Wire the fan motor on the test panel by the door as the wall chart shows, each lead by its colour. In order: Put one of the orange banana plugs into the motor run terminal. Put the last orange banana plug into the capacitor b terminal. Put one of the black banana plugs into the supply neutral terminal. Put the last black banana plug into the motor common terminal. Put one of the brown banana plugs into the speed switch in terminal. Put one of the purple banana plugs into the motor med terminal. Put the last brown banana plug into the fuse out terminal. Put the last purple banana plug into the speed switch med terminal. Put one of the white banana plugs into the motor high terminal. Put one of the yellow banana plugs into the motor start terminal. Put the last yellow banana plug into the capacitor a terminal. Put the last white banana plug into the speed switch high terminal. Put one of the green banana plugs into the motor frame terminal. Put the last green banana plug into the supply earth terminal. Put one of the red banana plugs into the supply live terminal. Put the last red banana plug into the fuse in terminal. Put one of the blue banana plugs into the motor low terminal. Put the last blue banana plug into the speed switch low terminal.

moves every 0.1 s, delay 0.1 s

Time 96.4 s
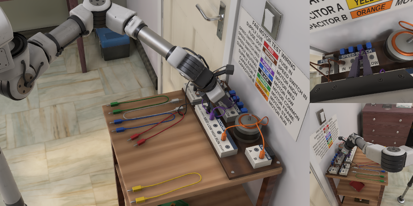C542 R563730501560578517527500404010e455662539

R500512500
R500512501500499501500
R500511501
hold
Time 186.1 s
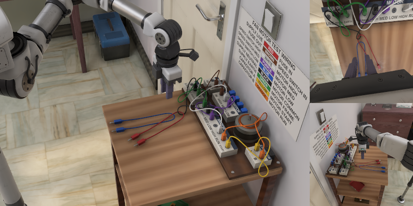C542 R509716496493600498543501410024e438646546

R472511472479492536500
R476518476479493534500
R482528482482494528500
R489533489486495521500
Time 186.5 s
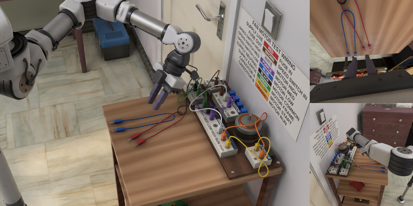C542 R496721484445577466553500415024e450664544

R494529495492497512500
R498520498
R500510500
R500504500
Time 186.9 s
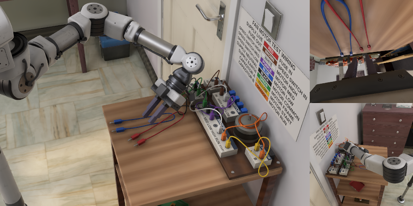C542 R494730482436564457556501417024e451673543

hold
R500500500
hold
hold
R496501497
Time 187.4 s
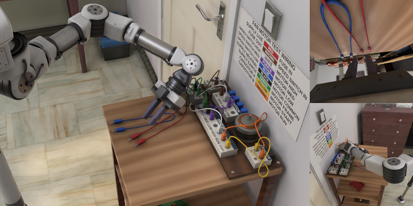C542 R494731482436564458556500417024e451674543

R492503494500499500500e496497504
R484506488500498500500
R478509484500497500500
R477515483500497500500
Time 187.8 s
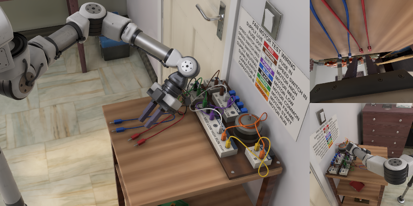C542 R490733479437564457557501418024e450673544

R482518486500497500500
R490518492500498500500
R496514497
R499510500
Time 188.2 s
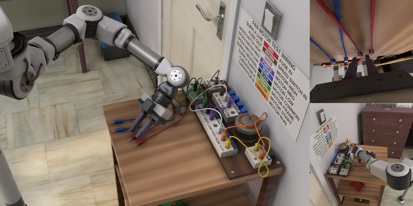C542 R483740474439565455560501420024e446677546

R500506500
R500503500
hold
R500502500500500500476
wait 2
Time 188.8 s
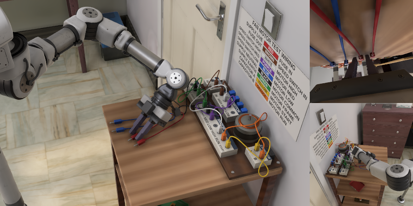C542 R483741474438564454560500420024e446678546

hold
hold
hold
hold
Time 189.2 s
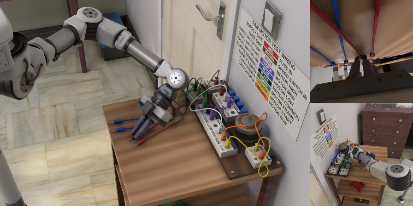C542 R483741474438564454560500420010e446678546

hold
R500492500
R501480501501500499500
R505461507503501496500
R510450514506503492500e495457502
R519453527512505484500
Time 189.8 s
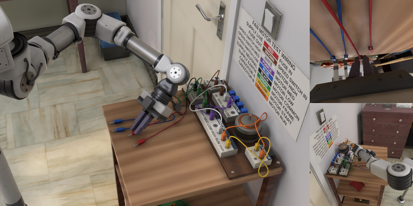C542 R484734475440566456560500420010e445674547

R526465537516506478500
R530478545518507474500
R531485546518507473500
R531489547517508472500
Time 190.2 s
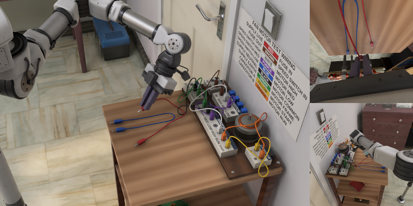C542 R494719488458587474553500415010e440656547

R531490547516508472500e473477504
R530491547516507471500
R529491547515507471500
R529492547514507470500
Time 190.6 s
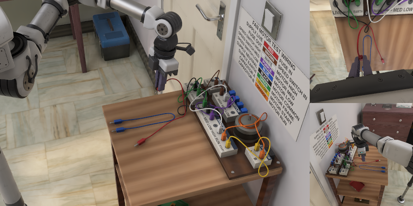C542 R506715507494600497544500410010e430646549

R529493547514507470500
R530498546513507469500
R531505543512508470500
R534519534509507474500
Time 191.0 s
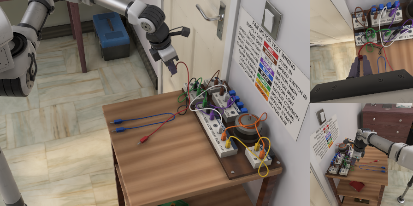C542 R520712527540590515534501406010e413650554

R535530522506505479500
R529529505503502488500
R519521491
R510511486500500499500
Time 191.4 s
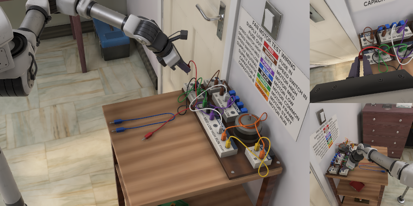C542 R531721534561577518528500404010e412660556

R504506489
R501503495500500500500
hold
hold
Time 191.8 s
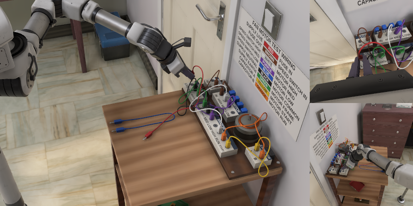C542 R534724530562576518528500404010e417662556

hold
hold
R501504499
R501508498
R501510499
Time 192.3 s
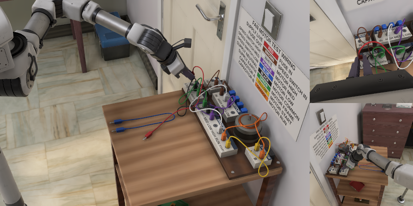C542 R534725530562577518528501404010e417663556

R500508500
R500506500
R500506500
R500507500
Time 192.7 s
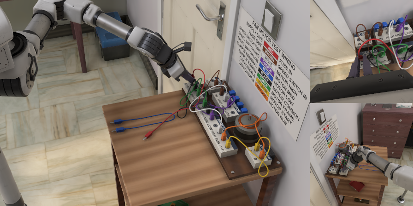C542 R534728530562576518528500404010e418665556

R500507500
R500505500
hold
hold
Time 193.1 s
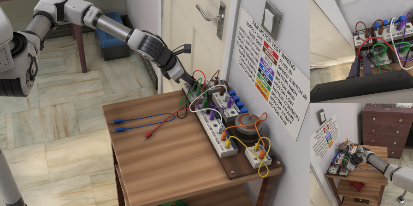C542 R534730530562576518528500404010e418666556

R500506500
R500510500
R500512500500500501500
R500512500
R500512500499500502500
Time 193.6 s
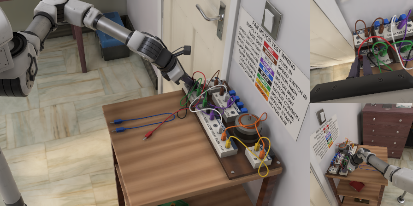C542 R534731530562576518528501404010e418667556

R500513500
R500513500499500503500e502507500
hold
hold
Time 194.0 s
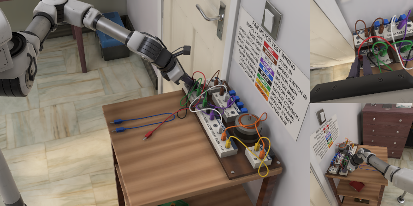C542 R534731530563576518528500404010e417669556

hold
R500507500
R500503500500500502510
R500502500500500501507
hold
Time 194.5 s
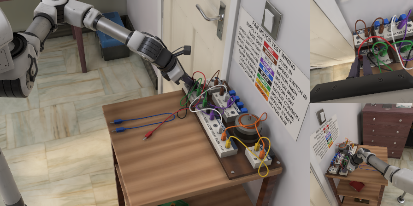C542 R534731530562576518528501404010e418668556

hold
hold
hold
hold
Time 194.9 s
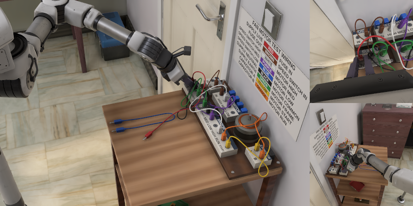C542 R534732530562576518528501404017e418668556

hold
R495494499
R489487496
R478476489499499502500
R470470481498498505500
R468472474494494516500
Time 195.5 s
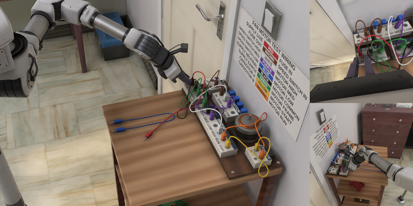C542 R530727528561577518528500404017e414664556

R470479469490490526507
R476486465487488533500
R478492463485487535500e547485487
R481495461482487534500e547498488
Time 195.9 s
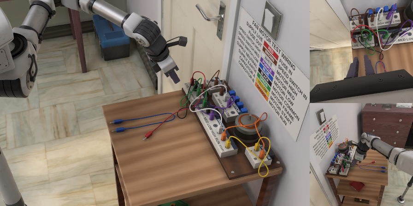C542 R518718517534593515539500408017e420650553

R482497461480487533500
R483500462479487532500
R484501462478487532500
R485506464477487530500
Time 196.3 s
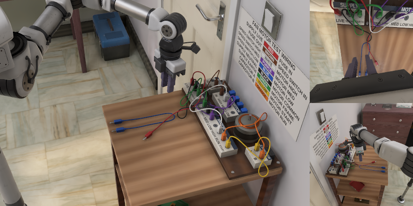C542 R510716502488599493555500417024e437651548

R487511467476487529500
R489521472475487526500
R492527478476488523500
R494529487483492515500
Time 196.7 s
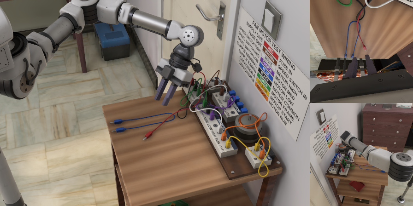C542 R504722488454576454571500429024e447671546

R497525494492496508500
R499518498
R500512500
R501506501
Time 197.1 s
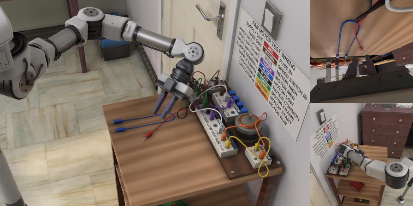C542 R503730485449565444574501433024e448678545

hold
hold
hold
hold
R497501496e499497501
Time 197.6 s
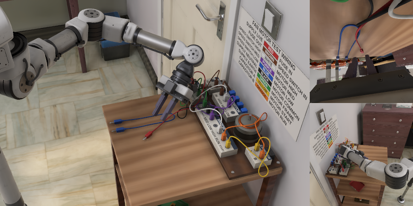C542 R503732486449565444574501433024e448679545

R493503492e497497502
R487506484499499500500
R483509479499498500500
R483515479500497500500
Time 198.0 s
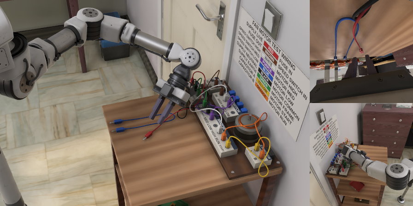C542 R499733481449565443575500434024e447678546

R486518483
R492518490
R497514496
R500510500
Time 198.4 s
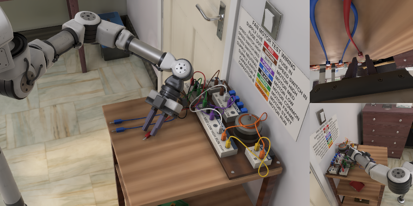C542 R495740476451565442576500435024e444683547

R501506500
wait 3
R500502500500500500476
hold
hold
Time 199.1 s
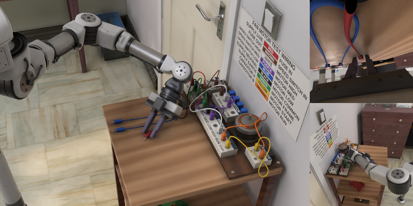C542 R495741476450565442576500435024e444684546

hold
hold
hold
hold
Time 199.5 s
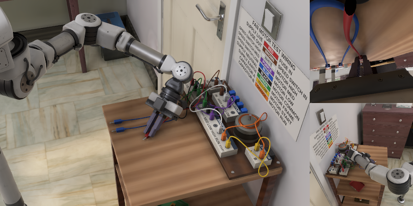C542 R495741476450564442576500435010e444684546

hold
R500492500
R501479501501500500500
R504459507503501497500
R508448514506503494500e500460503
R517450527512506489500
